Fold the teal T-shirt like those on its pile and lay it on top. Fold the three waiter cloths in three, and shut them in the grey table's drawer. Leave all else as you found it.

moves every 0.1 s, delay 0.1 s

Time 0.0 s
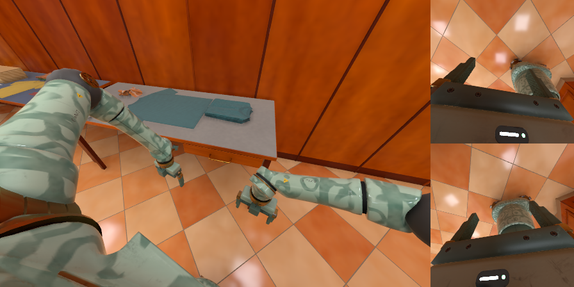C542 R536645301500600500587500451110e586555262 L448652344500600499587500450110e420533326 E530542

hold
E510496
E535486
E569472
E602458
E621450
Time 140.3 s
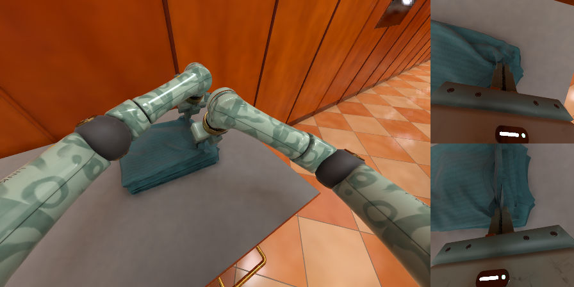C545 R487591338465585541584509554003e571568290 L470591375469588536585508552003e446549297 E500545

R505507502 L504507503
R504508501502500500500 L504508502503501500500
R505508500502500500500 L503508502503501500500
R504508500502500500500 L503508501
R503506500502501501500 L502505501502500500500
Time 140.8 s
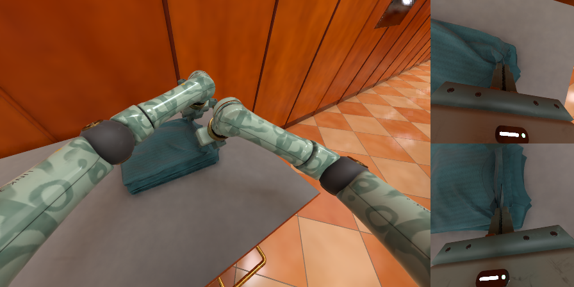C545 R490596339465583544584507554003e574572288 L472596377470586541586505552003e446552296 E500545

R502505500 L501504501
R501502499501500500500
L501501500
hold
hold
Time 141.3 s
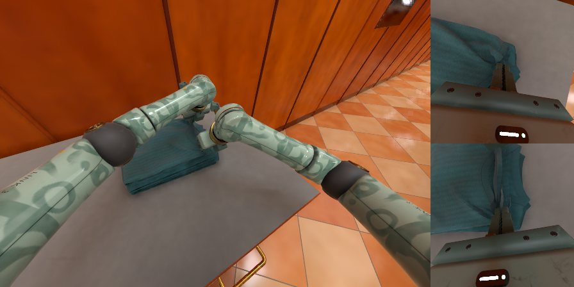C545 R491597339464582545584507553003e574573288 L473597377470586542585505552003e446552296 E500545

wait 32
R500500499500500500510 L500500500501501499510
R500501500500501499518 L500501500501501499518
R501501500501501499500 L500501500501501499500
R501500500501501499507 L500500500501501499507
R501500499501501499500 L501499500501501499500
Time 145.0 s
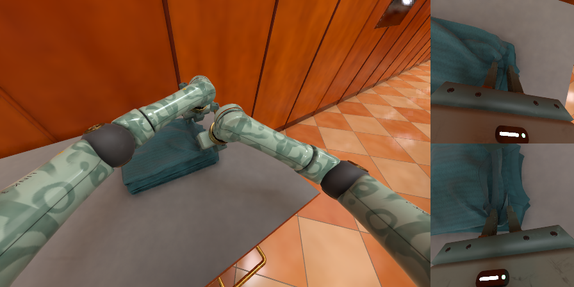C545 R491598339466582546585506553028e574573287 L473598377472586543586503551028e444553296 E500545

R501500500501501498504 L501499500501501498504
R501500500501501498500 L502500501
R501499501501501498500 L501499501501501498500
R502497501501502498500 L502497500
R503495501500502498500 L502495500501501498500
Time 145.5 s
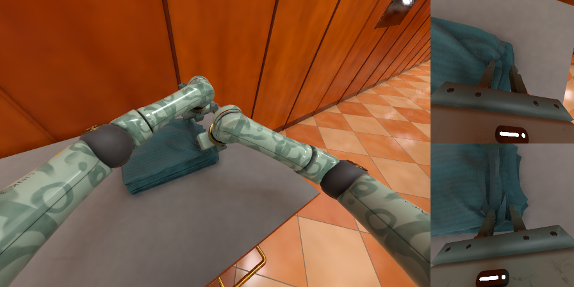C545 R491598339469582548586502551032e573573288 L474598378475586545587500549032e443554296 E500545

R503491501500502497500 L503491501500502497500
R504488501500502497500 L503488501500502497500
R503486501500502497500 L502486501499501497500
R502486500499501497500 L502486500499501497500
R501486499499501496500 L500486500498501497500
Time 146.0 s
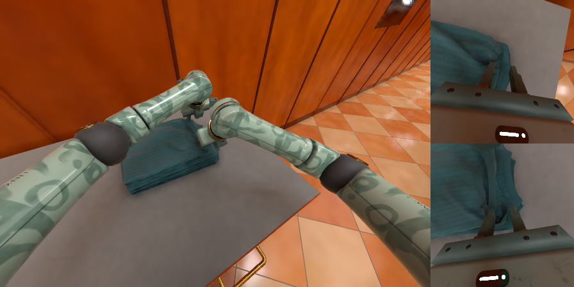C545 R493593340475583549588498548032e572568290 L475593378480587545588496547032e442551297 E500545

R500487497498501496500 L497487499498501498500
R499486494497501496500 L495486497496500497500
R497486492496501496500 L493486496495500497500
R496485490495501496500 L491485496495500496500
R496485490495501496500 L491485495495500496500
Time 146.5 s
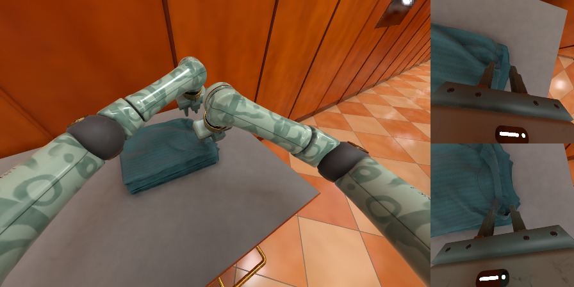C545 R493586338482587545588494546032e568560294 L473586378485591540588494547032e440547297 E500545

R498490493496500497500 L494490496
L498496498
R500500499
hold
hold
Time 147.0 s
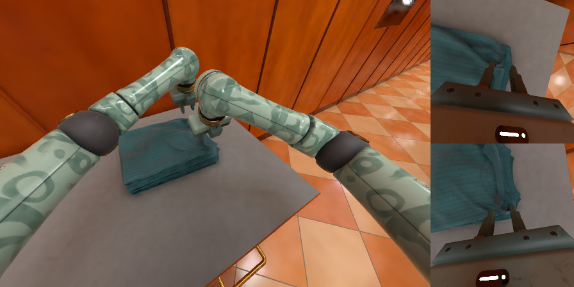C545 R492583336485590541588494547032e566557295 L471583377488592536588493547032e439546297 E500545

hold
hold
R499499499
hold
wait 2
R499503503501500501510 L500503497500500500511
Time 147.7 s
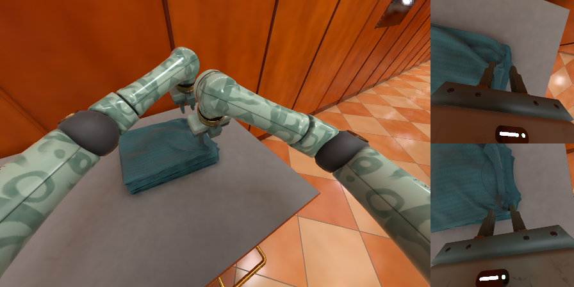C545 R491583336485590541588494547032e566557295 L471583377488592536588493547032e439546297 E500545

R497506506502500501520 L499507495500500500521
R495510509 L499512493
R495512509502500501504 L499514493500500500503
R496514507 L499516495
R498516504 L499517497e496506499
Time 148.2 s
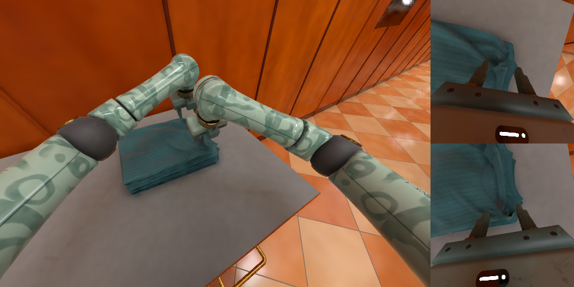C545 R490587339483588543588494547056e564561294 L471588374488592536588493547056e436551297 E500545

R499516502 L500516499e497505499
R500516500 L499515499
R500514499 L500514499
R501511500501501500500 L501510500
R505506501501501499500 L505506501500501499500
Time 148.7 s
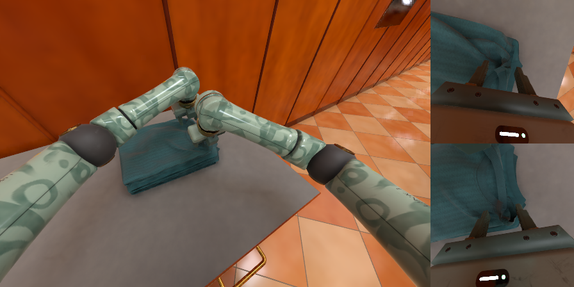C545 R489595340483588544588494547056e564566292 L471596374488592536588493547056e435554296 E500545

R509503504502501498500 L509503504501501498500
R512502506502502497500 L511501505502501497500
R512502506 L512500505502501497500
R511501505502502498500 L511500505502502497500
R511501505502502497500 L511500506502502497500
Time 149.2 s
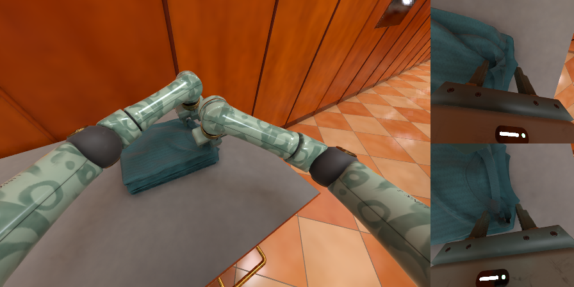C545 R494597343487588546589490544056e567566292 L475598376492592538589489545056e439554296 E500545

R512501505502502497500 L512501506502502498500
R512500506502501498500 L511500506503501498500
R512500505503501498500 L511500505503501498500
R511500505503502498500 L511500505503501497500
R512501506503502497500 L512500505503502497500
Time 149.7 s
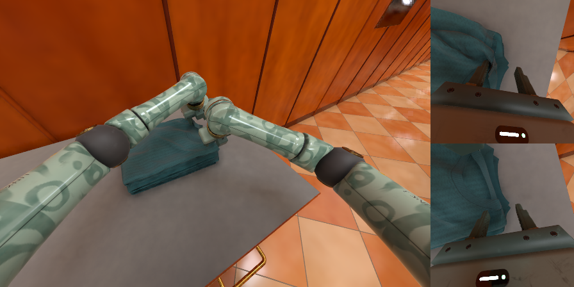C545 R500598346492586551590484541056e570566291 L481598379497591542589483542056e443554296 E500545

R513501506503502497500 L513500506503502497500
R513500506503503497500 L513500506503502497500
R512500505502503497500 L512500506503502497500
R511499505502502497500 L511499505503502497500
R509498504502501498500 L509499504502501498500
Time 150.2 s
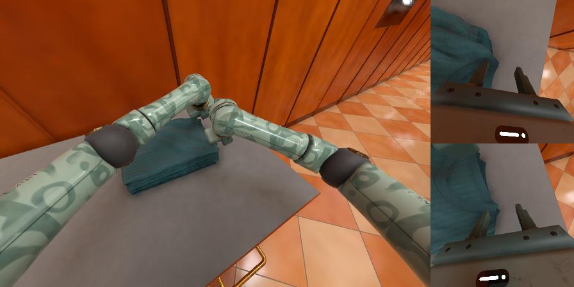C545 R506599349499584554591478536056e573566291 L488599383503589546589477538056e448553296 E500545

R508495503 L507496503
R507491501501501499500 L507492503501500499500
R506486500 L506487502501501499500
R505484500 L504486502
R504486499 L503485501500500499500
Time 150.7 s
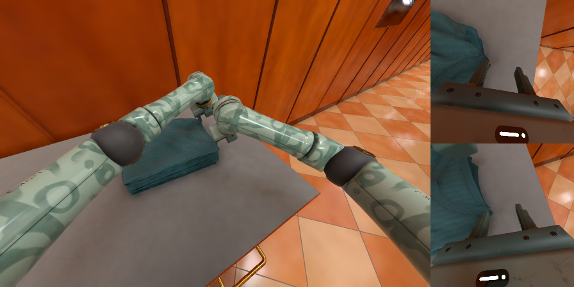C545 R510594350502583556591475534056e575564291 L491596384506588548589474537056e451550296 E500545

R502488498 L502486500
R500488496499500500500 L499487499
R499489495 L497489498
R498490494498499500500 L496489498499500501500
R497490493498498501500 L496489497498499501500
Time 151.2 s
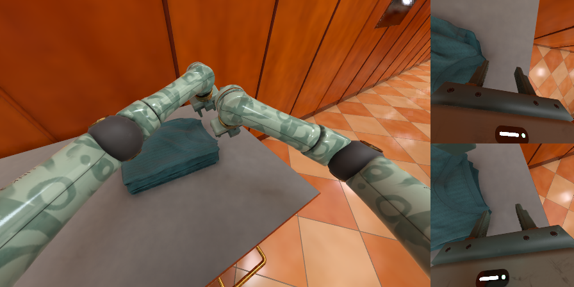C545 R511588349501584555590476535056e575561292 L491589384506588547589474537056e451548296 E500545

R496489492497498501500 L494489496497499502500
R495490491497499501500 L492490495496499502500
R493491490497499502500 L490491494496498502500
R492492489496498502500 L489491494496498502500
R491491487495498503500 L488491493496498503500
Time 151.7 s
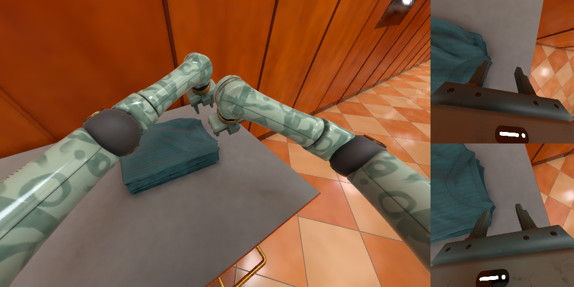C545 R508584345498586551590480538056e575557293 L487584382502590543589479541056e450544297 E500545

R490492487496498503500 L487491493496498503500
R494495491497498502500 L491494495497499502500
R497498496499499500500
hold
hold
